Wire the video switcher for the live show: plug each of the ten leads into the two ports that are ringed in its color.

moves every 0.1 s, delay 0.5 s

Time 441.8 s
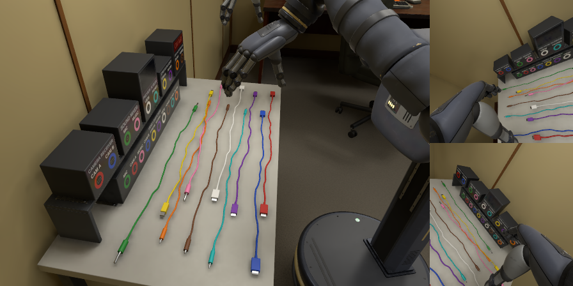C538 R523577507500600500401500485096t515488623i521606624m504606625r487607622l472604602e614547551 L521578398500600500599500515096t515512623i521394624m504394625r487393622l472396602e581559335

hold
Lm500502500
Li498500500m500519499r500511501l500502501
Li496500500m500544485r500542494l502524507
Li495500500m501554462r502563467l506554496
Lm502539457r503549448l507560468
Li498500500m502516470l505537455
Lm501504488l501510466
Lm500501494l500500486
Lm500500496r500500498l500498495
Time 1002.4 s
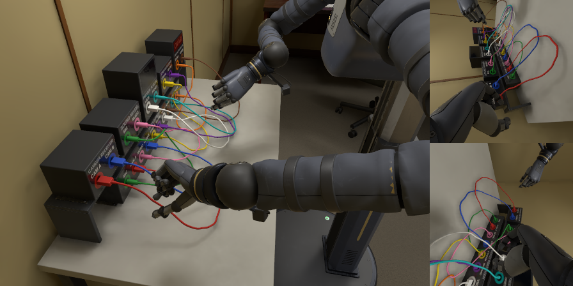C538 R502623455432566533457500410012t515528624i515566625m506544574r490541566l479539559e553597540 L471621354425565490513500401017t514476624i515431625m507457574r490460566l479461560e574552308

hold
hold
hold
hold
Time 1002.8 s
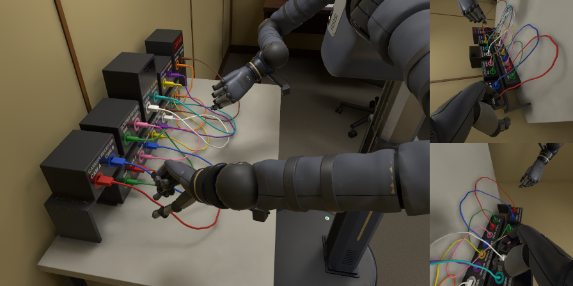C538 R502623455432566533457500410012t515528624i515566625m506544574r490541566l479539559e553597540 L472621354425565490513500401017t514476624i515431625m507457574r490460566l479461560e574552308

hold
hold
hold
hold
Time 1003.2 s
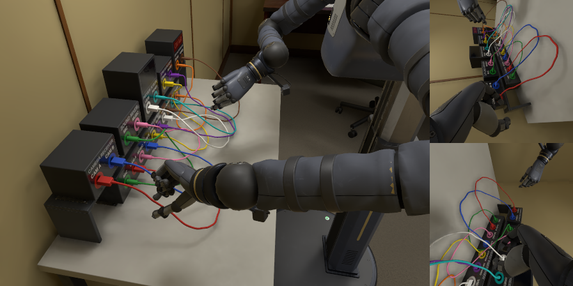C538 R502623454432566533457501410012t515528624i515566625m506544574r490541566l479539559e553597540 L471621354425565490513500401017t514476624i515431625m507457574r490460566l479461560e574552308

done
